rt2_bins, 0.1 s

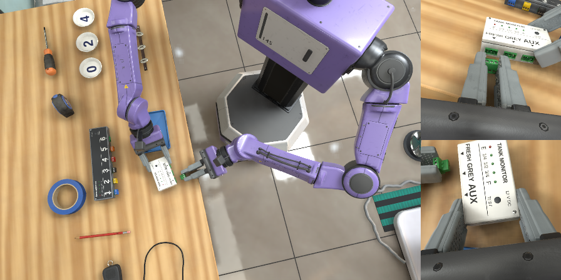R 598 -125 23, 36 60 -71, 86 -51 0, 59. L 572 -28 19, 84 -47 -26, -49 -87 0, 15. Camera 616 103 994, -18 -14 -97, -61 79 0

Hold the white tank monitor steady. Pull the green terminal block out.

0 128 128 128 128 128 128 121 128 128 128 128 128 128 255
